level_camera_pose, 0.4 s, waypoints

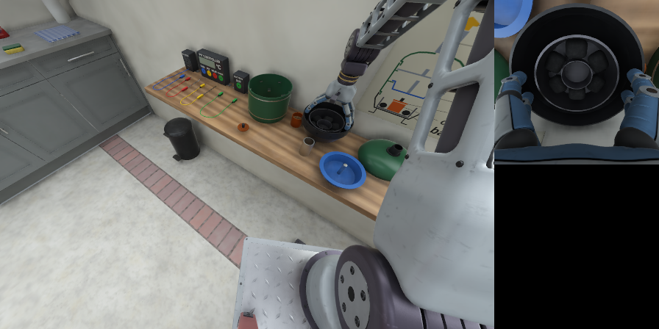R 329 455 551, -1 100 0, -80 -1 60, 126, tips 19 -82 142, 18 82 141, -18 82 141, -18 -82 142. Camera 559, 0 82 57, 100 0 0
R582614388499600500420499560126t500500500i500500500m500500500r500500500

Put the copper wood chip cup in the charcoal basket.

R581601389500600499409500542126t500511505i500489505m500490506r500512505
